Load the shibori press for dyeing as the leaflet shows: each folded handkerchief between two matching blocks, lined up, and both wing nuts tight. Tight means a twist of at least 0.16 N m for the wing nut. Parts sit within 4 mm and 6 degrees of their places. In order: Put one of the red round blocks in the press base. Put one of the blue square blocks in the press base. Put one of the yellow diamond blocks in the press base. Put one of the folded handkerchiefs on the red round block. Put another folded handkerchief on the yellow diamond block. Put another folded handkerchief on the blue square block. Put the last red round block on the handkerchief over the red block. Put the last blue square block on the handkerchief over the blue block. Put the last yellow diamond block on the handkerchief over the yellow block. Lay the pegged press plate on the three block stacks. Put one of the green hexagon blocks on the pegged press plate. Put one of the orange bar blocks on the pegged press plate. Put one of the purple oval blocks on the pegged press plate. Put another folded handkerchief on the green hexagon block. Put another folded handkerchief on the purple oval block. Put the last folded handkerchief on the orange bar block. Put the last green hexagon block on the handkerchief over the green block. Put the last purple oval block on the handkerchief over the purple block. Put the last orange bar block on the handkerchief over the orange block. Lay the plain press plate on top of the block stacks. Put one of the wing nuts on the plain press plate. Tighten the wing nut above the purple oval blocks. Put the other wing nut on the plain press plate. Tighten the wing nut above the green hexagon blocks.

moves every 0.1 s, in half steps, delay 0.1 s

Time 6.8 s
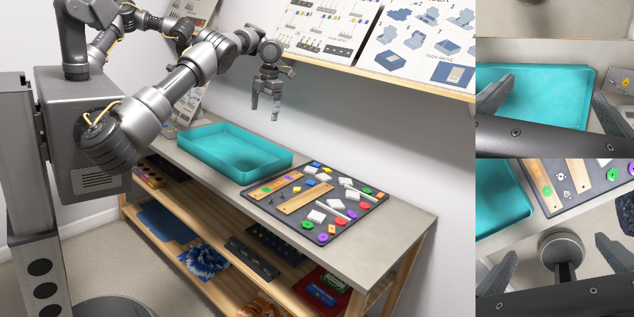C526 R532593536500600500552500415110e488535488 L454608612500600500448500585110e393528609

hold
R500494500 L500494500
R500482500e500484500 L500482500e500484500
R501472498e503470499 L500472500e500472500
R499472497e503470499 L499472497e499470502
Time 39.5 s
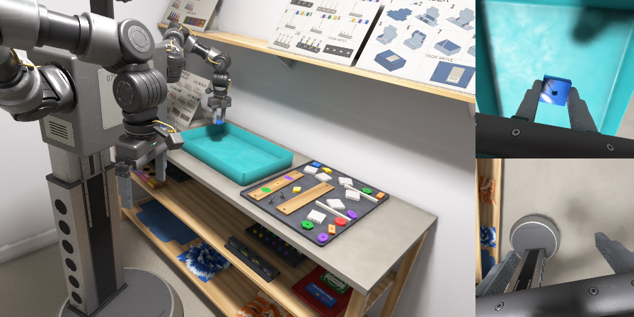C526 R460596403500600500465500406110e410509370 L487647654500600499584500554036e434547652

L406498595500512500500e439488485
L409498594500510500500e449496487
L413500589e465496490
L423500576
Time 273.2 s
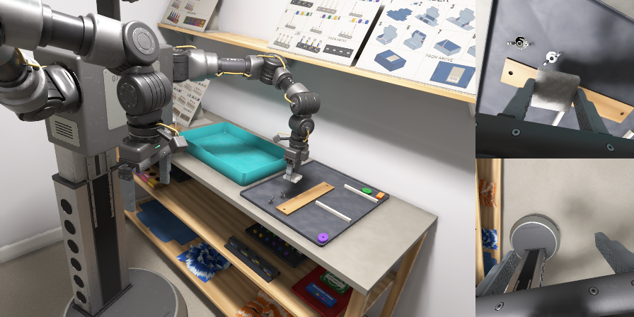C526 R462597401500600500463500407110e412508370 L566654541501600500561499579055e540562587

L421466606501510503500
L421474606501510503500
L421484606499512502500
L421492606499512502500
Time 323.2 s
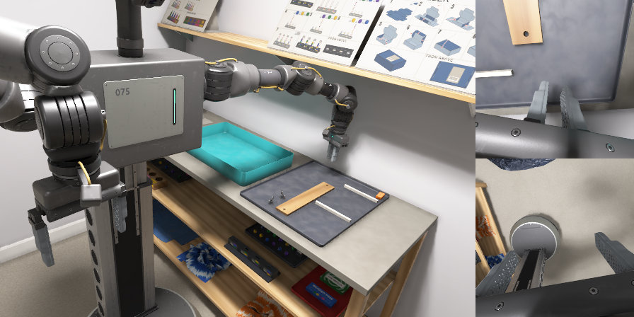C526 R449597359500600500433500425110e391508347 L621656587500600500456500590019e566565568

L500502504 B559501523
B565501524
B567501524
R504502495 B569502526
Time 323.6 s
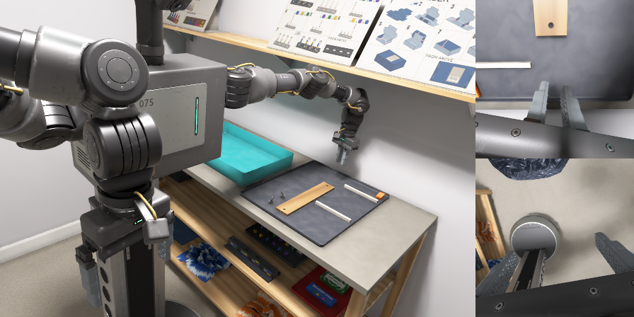C526 R473596343500600500438500421110e416508326 L630656581500600500450500587019e577565558

B569502525
B568502524
B567501523
B563501522
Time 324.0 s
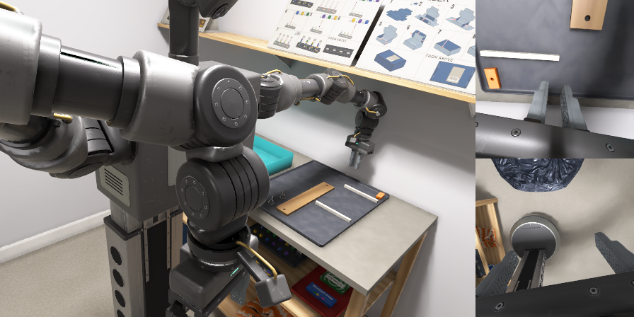C526 R504597324500600500444500417110e448508304 L643656574500600500444500583019e591565547

B559501520
R498500499 B551501519
L497498501 B544501516
B536501512
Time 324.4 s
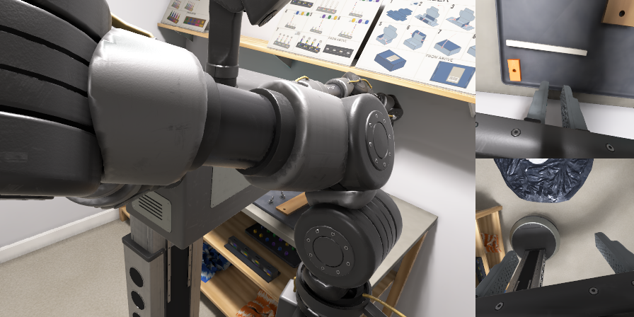C526 R531597310500600500449500414110e476508287 L654656568500600500439500579019e603565538

B526500508
B517500505
hold
R493498501
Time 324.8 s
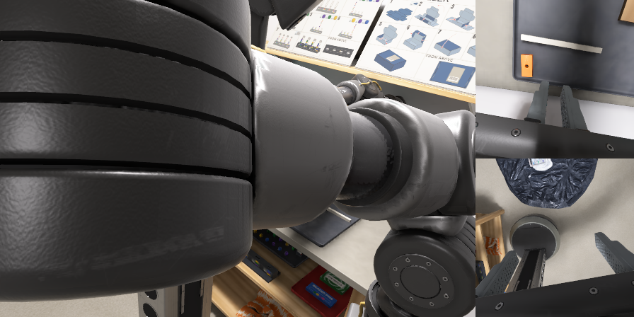C526 R544597304500600500452500412110e490508279 L660656565500600500437500577019e610565534

hold
hold
hold
hold
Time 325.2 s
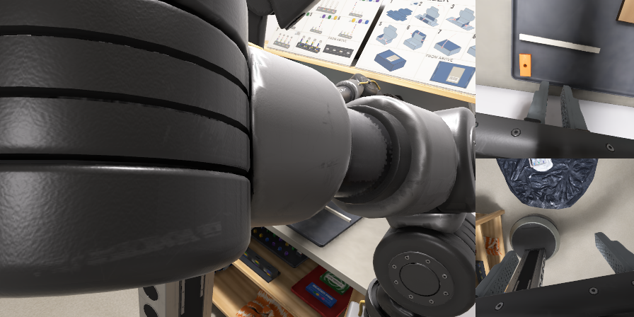C526 R543596305500600500452500412110e490508279 L659656566500600500436500577019e610565535

hold
hold
hold
hold
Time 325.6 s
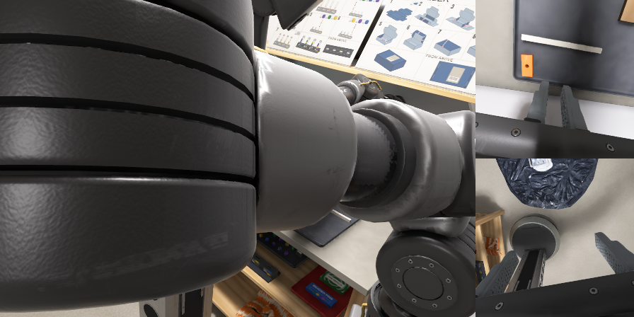C526 R544597304500600500452500412110e490508279 L659656565500600500436500577019e610565534

hold
L509512489500498500508
L520526478500494500500
L534544466500488500500
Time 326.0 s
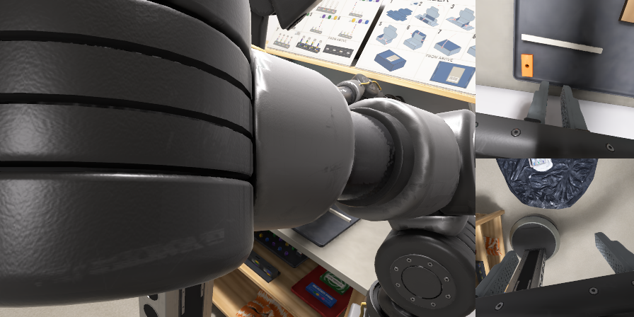C526 R544597304500600500452500412110e490508279 L660657565500600500436500577023e610566534

L542556457500482500500
L538556460500484500500
L528550470500488500500
L513544484
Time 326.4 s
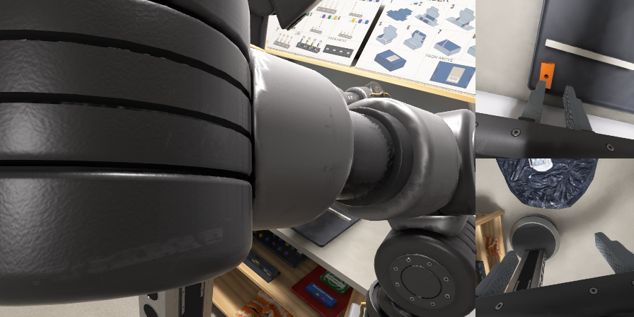C526 R544597304500600500452500412110e490508279 L668668557500600500428500570027e618571526

L504542495501496498500
L499534502
L500526500
L500514500
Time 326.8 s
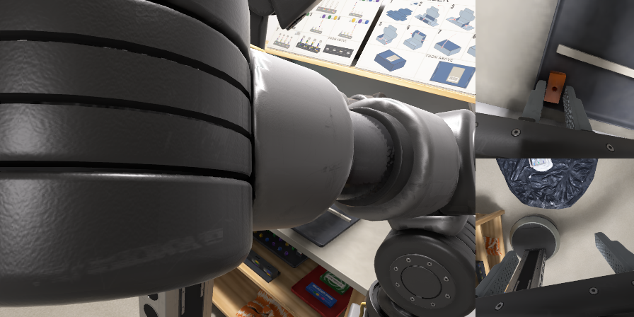C526 R544597304500600500452500412110e490508279 L669677555500600500426500567027e621577522

hold
hold
L500498500500500500488
hold
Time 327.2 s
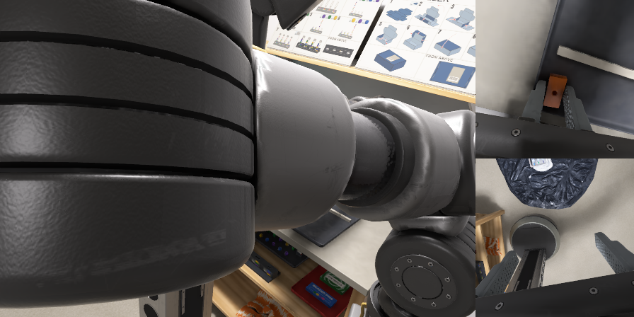C526 R544597304500600500452500412110e490508279 L669679555500600500426500567027e621578522

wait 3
L500500500500500500492
hold
hold
L500480500
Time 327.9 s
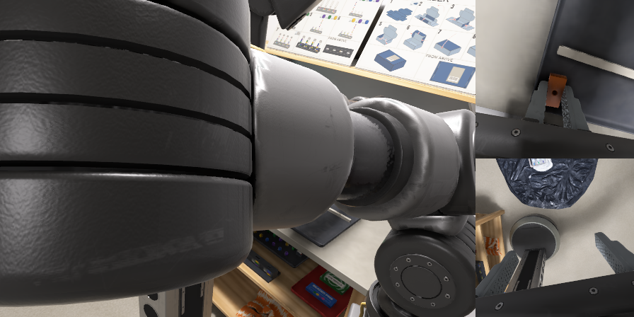C526 R544597304500600500452500412110e490508279 L669679555500600500426500567021e621578522

L495460502
L477452514
L454456528500504500500
L423468548500520500500
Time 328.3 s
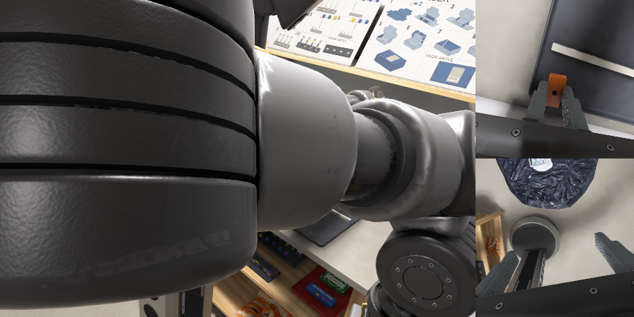C526 R544597304500600500452500412110e490508279 L666671557500600501426500567021e618572526

L400480562497538501500
L394488566497556501500
L398490563500572500500
L407492557500578500500
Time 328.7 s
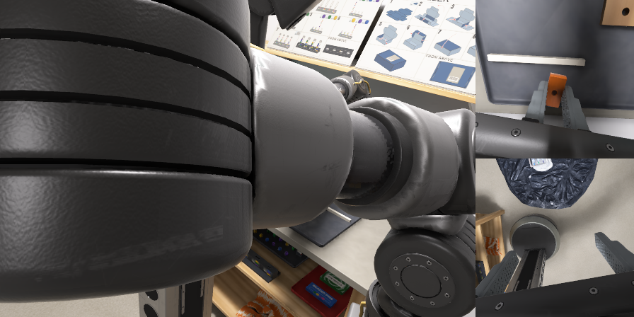C526 R544597305500600500452500412110e490508279 L646667570500600500452500588021e603564540

L413492553500578500500
L419492549500578500500
L420492547500580500500
L417494537500580500500
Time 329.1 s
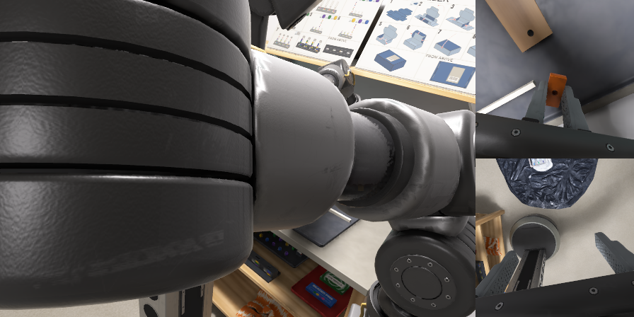C526 R544597304500600500452500412110e490508279 L628666581500600500508500600021e591556546

L412494524500578500500
L407494505500578500500
L404492486500578500500
L396478474500580500500e448440506
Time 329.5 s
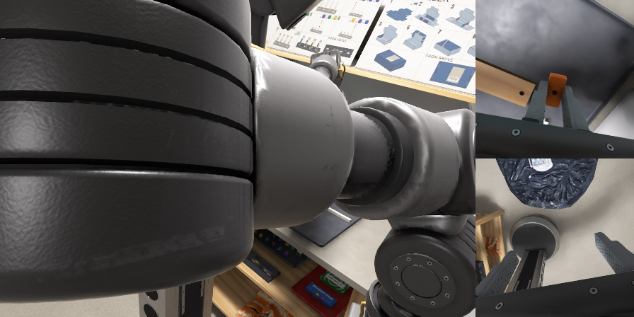C526 R544597304500600500452500412110e490508279 L609665585500600500562500579021e583548549

L394460469500576500500
L405440469500558500500
L419428471500540500500
L451434477497520501500
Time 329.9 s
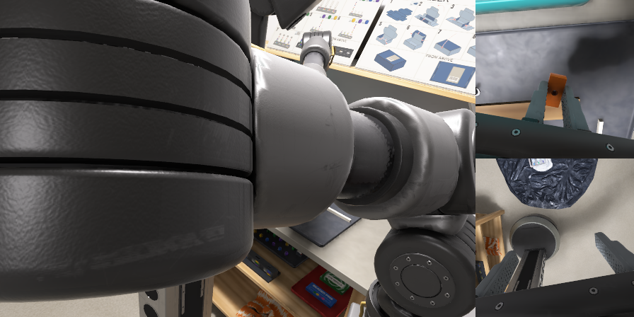C526 R544597305500600500452500412110e490508279 L588655579500600501591500540021e571533549

L481450483
L497476492
hold
L502502501500500500500
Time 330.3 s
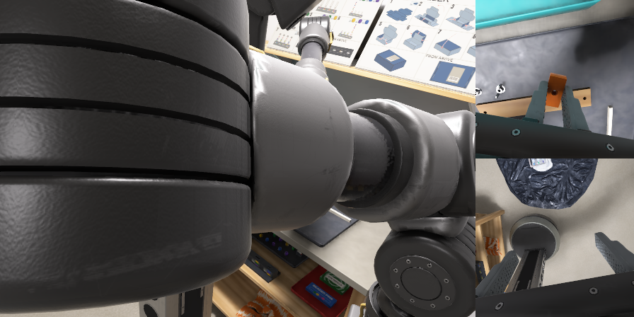C526 R544597304500600500452500412110e490508279 L584646575500600500594500535021e567522546

L499500502
hold
hold
hold
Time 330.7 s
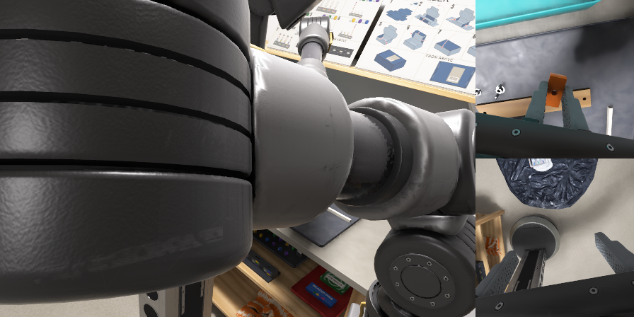C526 R544597304500600500452500412110e490508279 L584646576500600500594500535021e567522546

hold
hold
B494500499
B483500498
B471500496
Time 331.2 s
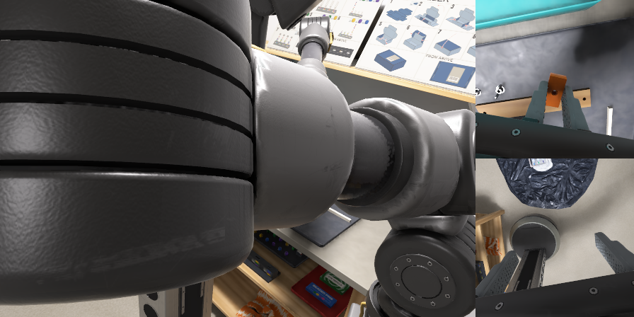C526 R543597305500600500452500412110e489508280 L583646576500600500594500535021e566522546

B461500494
B452500493
B443501492
B438501492
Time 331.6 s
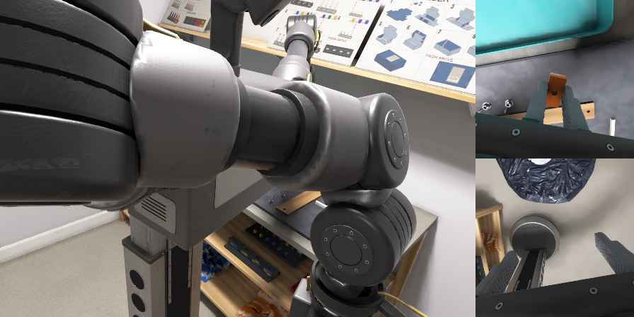C526 R529597314500600500451500413110e475508289 L572646585500600500594500534021e555522555

B435501493
B435500494
B435500493
B439501493
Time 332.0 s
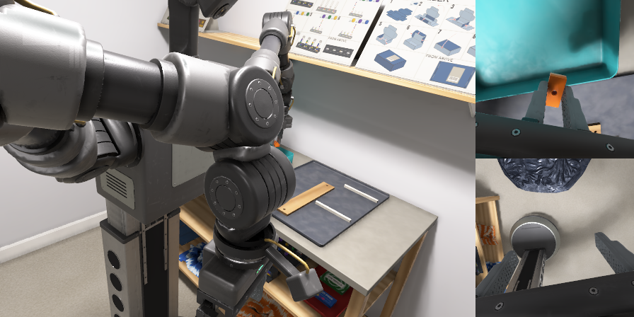C526 R504597330500600500449500414110e450508306 L554646600500600500595500532021e536522570

B445501492
B454500496
B462500498
L503500497 B473500497
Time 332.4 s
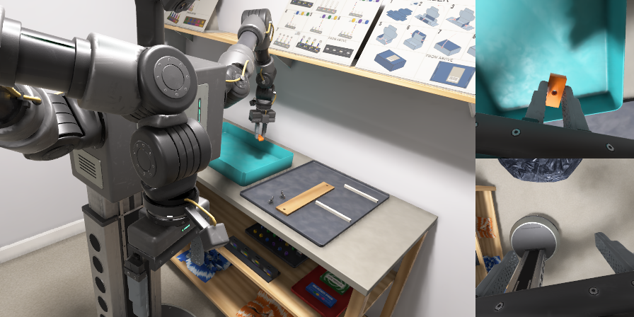C526 R483596344500600500447500415110e428508322 L538646613500600500595500530021e519522584

B485500497
B493500501
B490500506
B480500513
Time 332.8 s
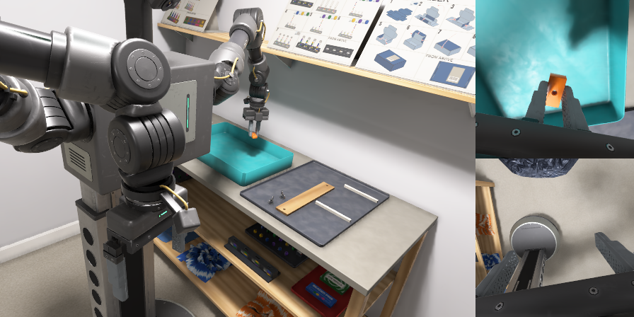C526 R476596349500600500447500415110e421508327 L532646617500600500596500530021e514522588

B468500519
B457499524
R492494510 L490502509 B447499530
L494500504 B441498533
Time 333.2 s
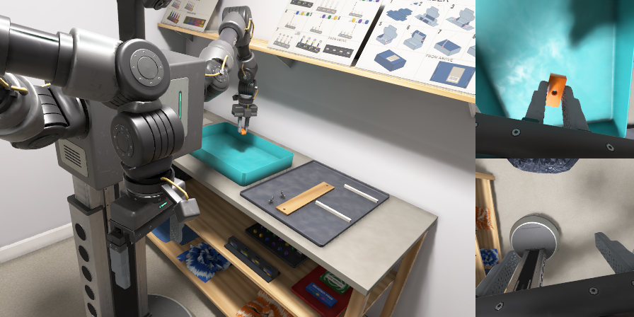C526 R473597358500600500451500413110e418508334 L515646629499600500594500534021e498522600

B437498535
B435498536
B435498535
B437498535
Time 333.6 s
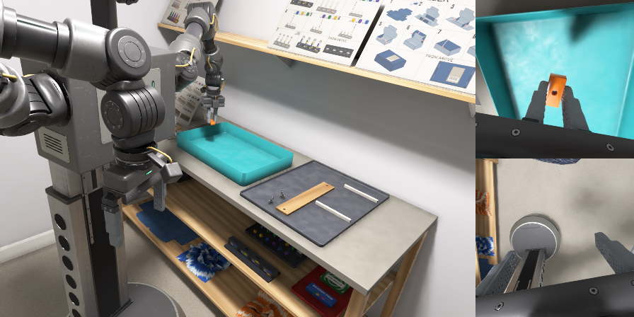C526 R462597379500600500461500408110e411508349 L476646653500600500590500544021e462522622

B440498533
B447499529
B457499523
B466499519
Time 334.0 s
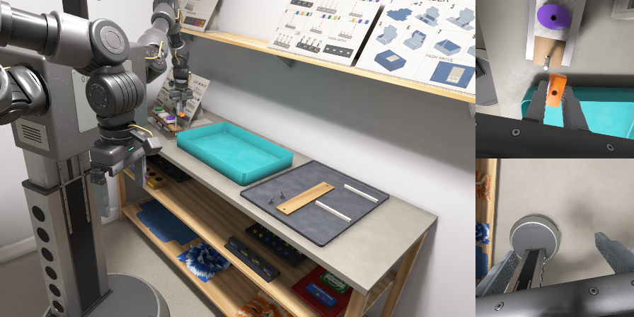C526 R449596398500600500470500405110e402508362 L436647672500600500585500553021e426522638

B478499513
R504502495 B489500505
hold
L506498496
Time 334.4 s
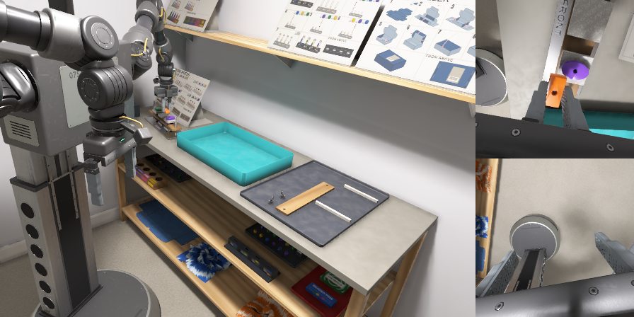C526 R444596405501600500474500404110e398508367 L420646678500600500583500556021e410522644

hold
L500500500
hold
hold
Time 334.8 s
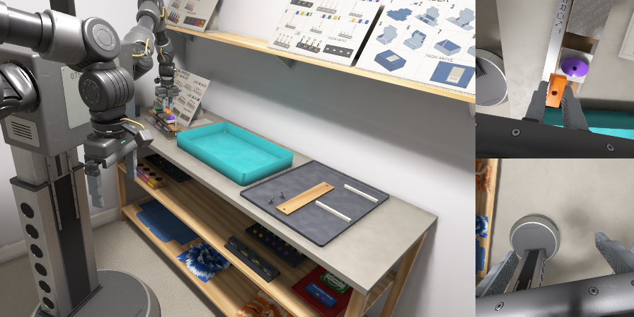C526 R445597404500600500474500404110e398508367 L421646677500600500583500556021e411522644

hold
hold
hold
hold
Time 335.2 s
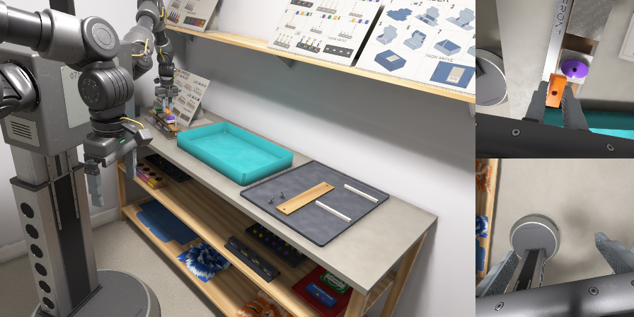C526 R445597404500600500474500404110e398508367 L421646677500600500583500556021e411522644

L494500515
L490500535
L483500560
L478500578
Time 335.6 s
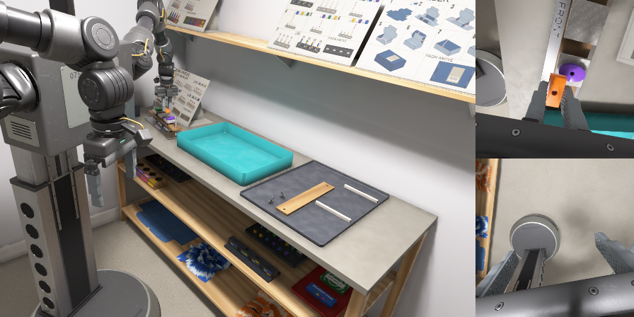C526 R444597404500600500474500404110e398508367 L419646681500600500583500556021e411523645

L475500585
L477500581
L483500562
L488498540502498501500
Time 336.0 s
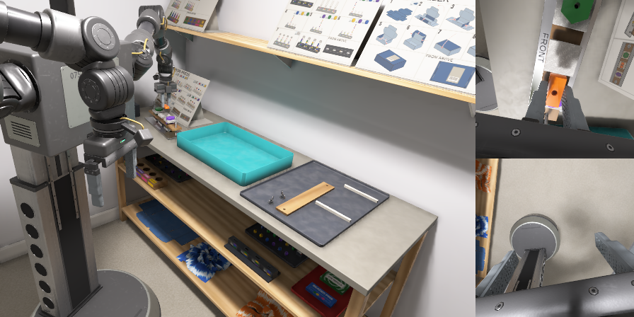C526 R444597404500600500474500404110e398508367 L415646698500600499583500556021e411532648

L494498519
hold
hold
hold
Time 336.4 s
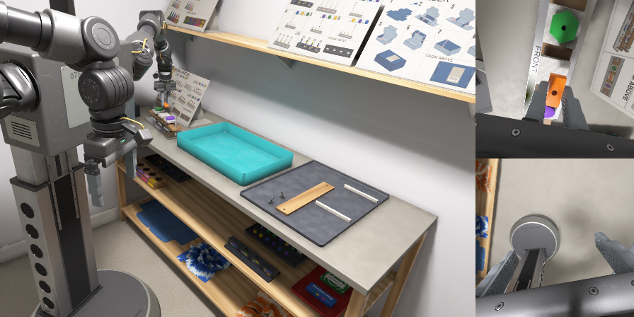C526 R444597404500600500474500404110e398508367 L413646703500600500582500557021e411536649

hold
L494516500
L490532498
L494548498501500498500e484538508
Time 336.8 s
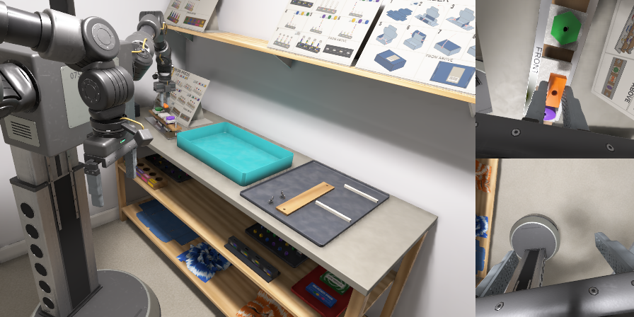C526 R444597404500600500474500404110e398508367 L413649703500600500582500557021e410536650

L496552498e479544509
L498544499e482538506
L500528500e491528505
L500512500
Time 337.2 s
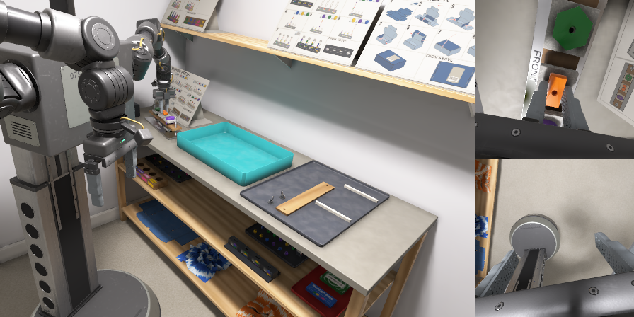C526 R444597404500600500474500404110e398508367 L412658703501600500582499557021e407545651

hold
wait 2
L500500500
hold
hold
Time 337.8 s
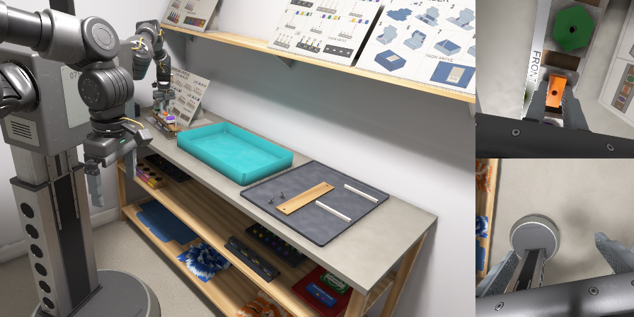C526 R444597404500600500474500404110e398508367 L412659703500600500582500557021e406546651

L500500500500500500511
hold
hold
hold
L500488500
